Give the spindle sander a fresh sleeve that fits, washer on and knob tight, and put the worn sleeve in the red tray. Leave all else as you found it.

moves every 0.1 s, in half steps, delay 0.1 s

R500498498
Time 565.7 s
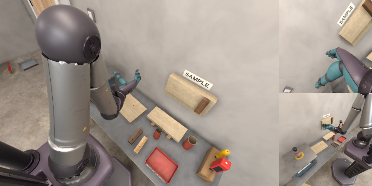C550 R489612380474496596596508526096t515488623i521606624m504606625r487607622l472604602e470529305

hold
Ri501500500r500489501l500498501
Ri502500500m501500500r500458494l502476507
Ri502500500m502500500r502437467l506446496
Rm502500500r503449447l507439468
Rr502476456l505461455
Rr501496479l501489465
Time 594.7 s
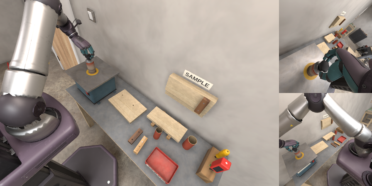C550 R418632443500600501587501451044t515517624i524576625m506576626r490540566l479539560e421539378

R500498496498596500500
R500498496498542500500t500505500
R500498496500468500500t500503499i499500500m500498499
R500498496500410500500t501509498i499497499m500496498r500500497l500500498
R498498496500372502500t501513497i499495499m500494497l501500497
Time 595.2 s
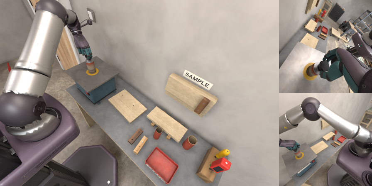C550 R419632442500600500562500422036t515521624i524572625m506572626r490540566l479539560e421549384

R500498496500358500500r500500497e503412444
R500496498500356500500t500514497i499493499m500493498r500500497l501501497
R500496498500354500500t500516497m500492498r500500497
R500496498500356500500r500500497l500500498
R500496496500356500500t501517496i500492498m500491497r500500497l500500498
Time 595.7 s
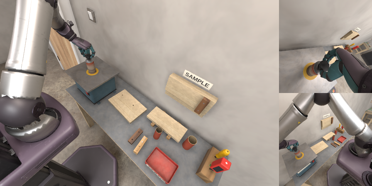C550 R418632442499600500599501511033t515523624i523571625m506571625r490540561l479540555e423532372

R500498496502356500500t501516496i500493499m500492498l500500498e554440429
R500498496502356500500t500514497i500494499m500493498r500501497l500501498
R500498496502360500500t500513497i499495499m500494498l500501498
R500498496500370500500t500509498i500497499m500496499
R500496498502404502500t500503500i500499500m500498500r500500501l500500501
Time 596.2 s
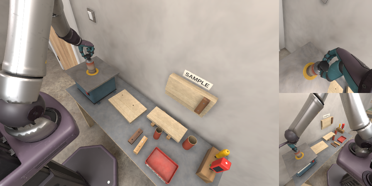C550 R418632442500600499542501591033t515522624i524571625m506571625r491541557l479541552e435520358

R500496498502442502500t500498500i500501500m500501500
R500496498502474502500t500496500i500502500m500503500r500499501
R500498498t500496500i500504500m500504500l500499500
Ri500503500
Rr500500502l500500502
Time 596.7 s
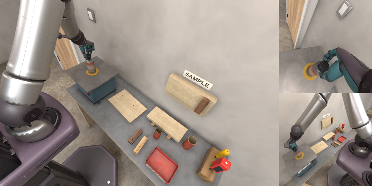C550 R418632442500600500507500600041t515518624i524574625m506575625r491540558l478540553e444520354

Ri500501500m500501500r500500504l500500502
Rr500499504l500501504
R500500496500520500500r500500502l500500503
R500500496500558500500r500500502
R500498498500594500500r499501504l501499503
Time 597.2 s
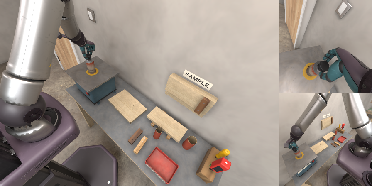C550 R418632442500600499513501599043t515517624i524576625m506576626r491539562l478540557e444520354

R500496500500620500500
R502496500502634498500r500500502l500500501
R502498496500642498500r500500501l500499500
R500498494500646498500
R500498494500646498500e440568574
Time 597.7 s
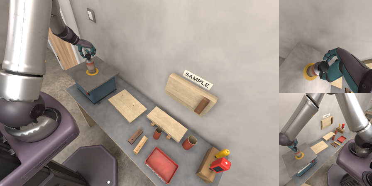C550 R419632443499600500585501553043t515517624i524576625m506576626r490540566l478539559e430523363

R498498494498646498500
R498498494498646500500
R498498494498646500500
R498498494498646500500
R500498494498636500500t500505500i500495500m500495500
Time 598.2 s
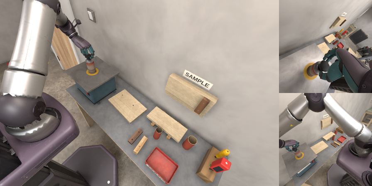C550 R418632443500600501588501453043t515517624i524576625m506576626r490540566l479539559e421538377

R500498496498600500500
R500498496500550500500t500505500m500495500
R500498496500476500500t500503499i499500500m500499499r500501499l500501500e488488495
R500498496500414502500t501511498i499496499m500495498r500500498l500501498
R500498496500374500500t501519495i499492498m500492497r500500497l501500497
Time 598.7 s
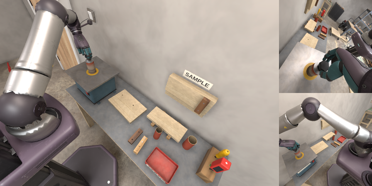C550 R418632442500600501561501421036t516521624i524572625m506572625r490540566l478539559e421549383

R500498496500360500500i499491498m500491497r500500497l501501497
R500498496500356500500t500519495i499490498m500490497r500500497
R502498496500354500500r500500497l501501498e524414432
R502498498500354500500t500517496r500500497l500500498
R500496498500354500500t500517496i499492499m500492498r500500497l500500498
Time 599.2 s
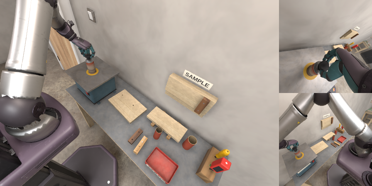C550 R418632442499600500600501509033t516523624i524571625m506571625r490540561l479540555e422532372

R500498496500356500500t500516496i499493499r500500497l500500498
R500498496502356500500t500515497i499494499m500494499r500501497l500501498
R500498496502362500500t500513497i499495499l500501498
R500498496502370500500t500510498i500497499m501496499
R500498496502400500500t500504499i500498499m500498499r500500501l500499500
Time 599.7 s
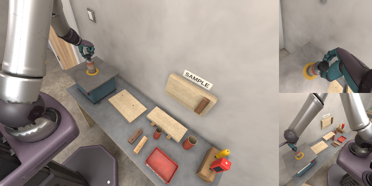C550 R418632442500600499544501590033t515522624i524571625m505571625r490541557l478541552e434520358

R502498498502438502500t500499500i500501500m500500499r500499501l500499501
R500498498500500502500t500497500i500502500m500502500
R500498498500558502500t500496500i500504500m500504500
R500498498500602500500
R500496500502626500500r500500501
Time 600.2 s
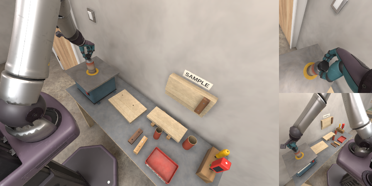C550 R418632442499600498529502596040t516519624i524574625m506574625r490540558l478540553e440520355

R502496500502638498500r500500503l501499502
R504498498502644498500i500501500l501498503
R502498496500646498500t499499500m501501500l501499505
R500498494500648498500r500500502l500500504
R498498494498648500500r500500502
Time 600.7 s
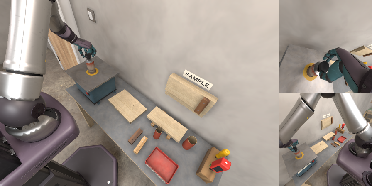C550 R419632443499600501596501529044t515517624i524576625m506576625r490540561l479539557e426526366

R498498494498646500500r500500502l500500502
R498498494498646500500r500500502
R500498494498646500500r500500502
R500498494498628500500t500505500i500496500m500495500r500501502
R500498496498588500500
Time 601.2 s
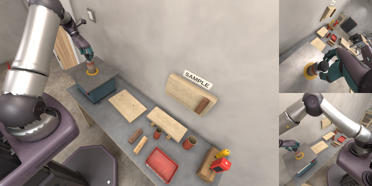C550 R418631443500600501572501431044t515517624i524576625m506577625r491540565l479539559e421543380

R500498496498528500500i500496500m500495500
R500500496500456500500t500501500i499500500m500499500e487476489
R500498496500400500500t501511498i499496499m500495498r500500499l500501499
R500498496500368500500t502522494i499490498m499490496r499500497l501500497
R502496496500358500500t502527492i499487497m499487495
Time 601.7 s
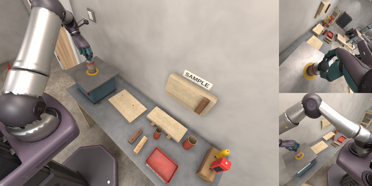C550 R418632442500600501577501437034t515523624i523573625m506572625r491541565l479539559e420545382

R502496498500356500500t502523493m500488496r500500497l501500497
R502496498500356500500m500488497r500500497e530416430
R500496498500354500500t502522494i499489498m500489497l500500498
R500496498502354500500t501520495i499491499m500491498r500500497l500500498
R500496498502356500500t501517496i499493499m500493498l500501498
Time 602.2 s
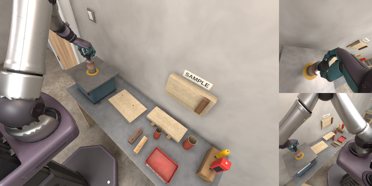C550 R418632442499600499594501535033t515523624i523571625m506570625r490540561l479539555e425528369

R500498498502358500500t501515497i499495499m500494499r500501497l500501498
R500498496500362500500t501512498i500496499m500496499l500501498
R500498496500376500500t500507499i500498500m500497500r500500499l500500499
R500498498502412502500t500502500i500499500m500499500r500499501l500500501
R500498498502448502500t500498500i500501500m500501500
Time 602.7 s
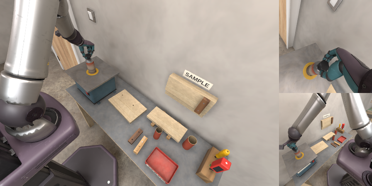C550 R418632442501600498530501595034t515523624i524572625m506571625r490541558l478540552e439520356

R500498498t500496500i500503500m500503500
R500498498t499496500i500504500m500504500
hold
Rt500498500i500501500r500500502l500500501
Rl500500502
Rm500501500
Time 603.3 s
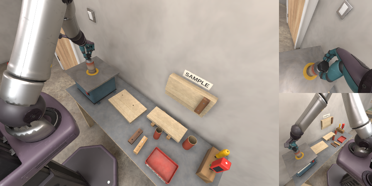C550 R418631442500600499507501600043t515517624i524576625m506575626r490540559l478540554e445521354

R500500496500528500500r500500502l500500502
R500500496500566500500i500501500r500500502
R498498498500602500500r500500502l500500502
R500496500502624500500m501500500r500500502
R502496500502636498500r500500502l500500502
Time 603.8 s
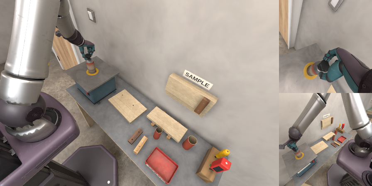C550 R418632442499600499536502593044t515517624i524576625m506576626r490540563l478540556e438520356

R502498496502640498500r500500502e428542566
R500498494500642498500r500500502l501499502
R498498494500642498500
R498498494498642500500
R500498494498642500500
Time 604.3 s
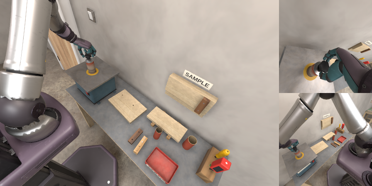C550 R419631443499600501598501521044t515517624i524577625m507576626r490540566l479539559e425528369

R500500494498642500500
R498500494498642500500
R498500496498622500500t500505500i500495500m500494500e493584549
R498498496498584500500
R500498496500526500500t500505500i500495500
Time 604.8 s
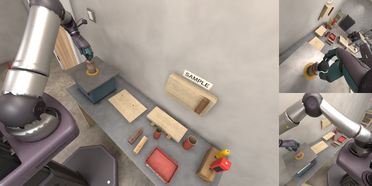C550 R418632442500600501570501429043t515518624i524576625m507575626r490540566l479539559e421546382

R500498496500456502500t500502500i500499500m499498499
R500498496500402500500t501509498i499496499m499495498r500501498l500500499
R500496496500372500500t501517496i499493498m499492497r500500497l500500497
R500496498500362500500i499492498m500492497l501500497e507414442
R502496498500360500500t500517496i499491498m500490497r500500497
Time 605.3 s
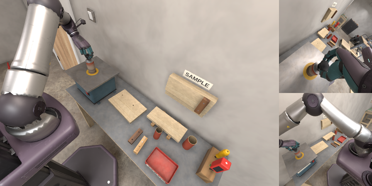C550 R418632442500600501586501450034t516523624i523572625m506572625r490540564l479539558e420541379

R500496498500358500500t500516497m500491498r500500497l501501498
R500496496500360500500l500500498
R500496496500360500500t500515497i500493499m501493498r500500497l500500498
R500496496502360500500t500513497i500495499m501494498l500500498
R500496496502360500500t500511498i500496500m501496499r500501497l500501498
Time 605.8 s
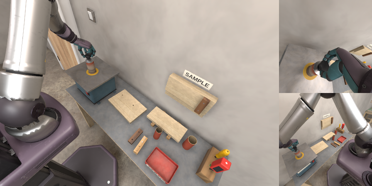C550 R418632442499600499588501547033t515522625i523570625m506570625r491540560l479539555e427525365

R498498496502364500500t500509498i500497500l500501498
R498496496502380500500t500505499i500498500m500498500r500500499l500500499
R500496498502414502500t500501500i500499500m500499500r500499501l500499501
R500498498502462502500t500498500i500501499m500501499
R500498498500524502500t500496500i500503499m500503499e474496508
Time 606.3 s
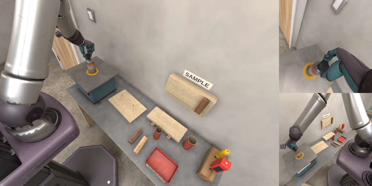C550 R418631442501600499523501597035t515522624i524572626m507572626r491540558l479540552e442520354

R498498498500576502500t499495500i500504500m500504500
R500498498500612500500m500503500
R502496498502632500500t500498500m500502500r500500502l500500502
R504496498502640498500r500500503l501499502
R502498498500642498500t500501500l501499503
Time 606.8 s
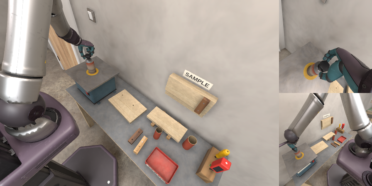C550 R418631442499600499560501580044t515516625i524576625m507576625r491540559l478539554e432520359

R500498496498642498500r500500502
R500500494498644498500r500500502l500500502
R500500494498644498500l500500502
R498500494498644500500r499500502e466590570
R498498494500642500500
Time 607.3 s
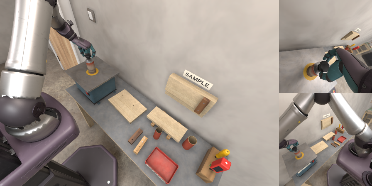C550 R419631443499600501600501491044t515517625i524576625m507576625r491539563l479538558e422533373

R498498494500638500500t500505500i500495500m500495500r499501503l500501502
R498498494498604500500t500506500r500501502
R502498496498560500500i500494500m500495500
R500498496498490500500t500505500i499500500m499500500
R500498496500428500500t501505499i499497499m500497499l500500499
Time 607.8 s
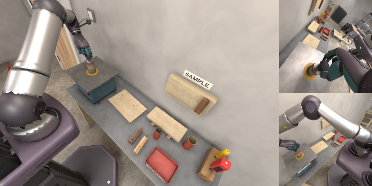C550 R418631442500600501559500419036t515521625i524572626m507573625r490540566l479539560e420548383

R500498496500384500500t502518496i499491498m500492498r500500498l500500498
R500498496500366500500t502528491i499484496m500486495r500500497l501500497e501414446
R500498496500360500500t502529490i498484496m499486495
R500498498500358500500i498484496m499486495r500500497l501501497
R502498498500358500500t501527491i498485496m500487496r500500497
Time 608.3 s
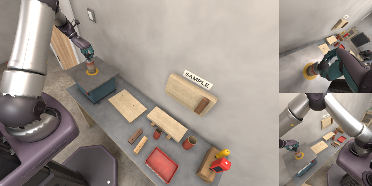C550 R418631442499600500597501478032t516524624i524571625m506571625r490540563l479539557e420535375

R502498498500360500500t501526492l500500498
R500498496500360500500t501525493i499487497m500489497r500500497l500500498
R500498496500360500500t501523493i499489497m500491497l500500498e556454433
R500498496500362500500t501521494i499490498r500501497l500501498
R500498496502368502500t501519495i498491498m500492498l500501498
